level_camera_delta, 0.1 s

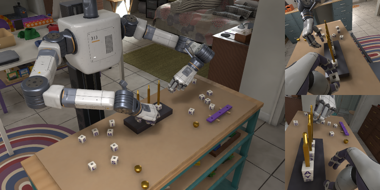R 5 681 880, -9 92 39, 97 -1 26, 35, tips 15 22 124, 24 72 125, 6 72 125, -10 40 66, -22 40 59. L 142 639 1073, -33 91 25, 62 0 79, 19, tips 15 -30 124, 23 -64 125, 6 -64 125, -10 -42 56, -22 -42 51. Base. Camera 1564, -1 53 85, 100 1 0

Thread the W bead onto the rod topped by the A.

R466501467500519500501t500500500i500500500m500500500r500500499l501500500 L491483461500503500485t502479493i499511497m500510496r500500500l500500500 B500500500
